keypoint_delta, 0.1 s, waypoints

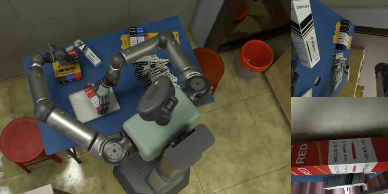R -196 1683 577, -47 83 -31, 55 0 -83, 126, tips 0 -89 136, 23 89 137, 0 89 137, -23 84 139. L -282 1589 818, 80 40 44, 36 -91 19, 126, tips 0 76 145, 23 -74 147, 0 -74 147, -23 -74 147. Base. Camera 1734, 5 94 33, 100 -5 0

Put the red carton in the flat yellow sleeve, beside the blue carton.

R500471499500500501499500501t500507504i500495503m500495503r500499500 L500500500500499501501500499 B500500500
